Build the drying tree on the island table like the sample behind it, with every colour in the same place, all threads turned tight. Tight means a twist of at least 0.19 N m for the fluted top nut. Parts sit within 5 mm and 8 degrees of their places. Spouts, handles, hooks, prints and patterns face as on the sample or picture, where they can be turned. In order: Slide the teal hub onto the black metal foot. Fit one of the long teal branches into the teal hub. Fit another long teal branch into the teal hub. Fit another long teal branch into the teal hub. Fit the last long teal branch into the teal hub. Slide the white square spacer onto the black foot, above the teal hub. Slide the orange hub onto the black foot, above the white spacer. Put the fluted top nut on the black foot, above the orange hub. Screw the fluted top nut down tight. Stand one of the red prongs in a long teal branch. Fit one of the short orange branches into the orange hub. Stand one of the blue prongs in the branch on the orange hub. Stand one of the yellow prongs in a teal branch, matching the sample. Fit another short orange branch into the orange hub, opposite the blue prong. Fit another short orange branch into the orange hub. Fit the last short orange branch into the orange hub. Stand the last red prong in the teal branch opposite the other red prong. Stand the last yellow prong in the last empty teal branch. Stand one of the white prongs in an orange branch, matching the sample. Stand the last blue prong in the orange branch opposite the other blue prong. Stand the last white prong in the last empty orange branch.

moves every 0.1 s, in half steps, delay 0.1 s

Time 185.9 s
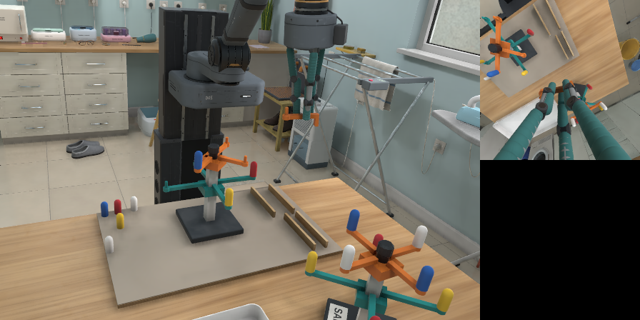C525 R540563456509600500580492559018e514500508

R405500554503524506500
R404502552503524506500
R404502549503524506500
R402500548503524506500
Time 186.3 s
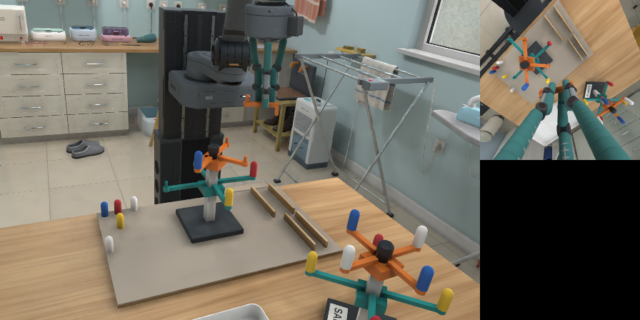C525 R519563467507600499590494544018e505490524

R402500548501526507500
R404502549501526507500
R404510549503524506500
R408520548503522506500
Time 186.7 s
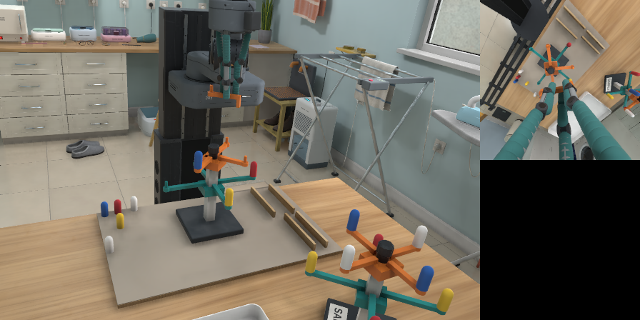C525 R496564479502600498597498524018e497486539

R425542537501516504500
R450564525503510503500
R474578513
R490584504
